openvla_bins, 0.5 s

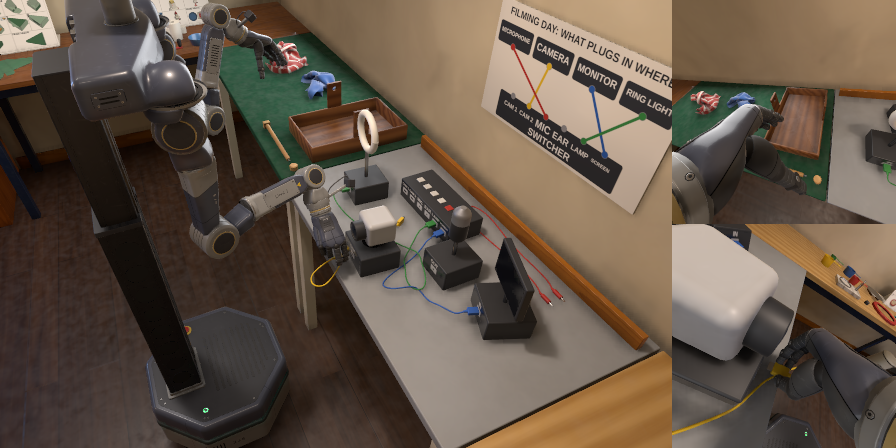R 11 89 1351, 15 71 69, 32 62 -71, 14, tips 14 33 124, 22 61 125, 4 61 124, -10 43 56, -22 42 51. L -203 -503 1544, 38 82 44, -51 58 -63, 96, tips 15 12 123, 21 -106 124, 4 -106 125, -13 -107 122, -28 -104 102. Base. Camera 1011, -1 -75 -67

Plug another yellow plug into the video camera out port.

133 127 130 136 138 114 1 128 128 128 128 128 128 128 128 128 128 128 128 128 128 128 128 128 128 128 128 128 255 128 128 128 128 128 128 128 128 128 128 128 128 128 128 128 128 128 128
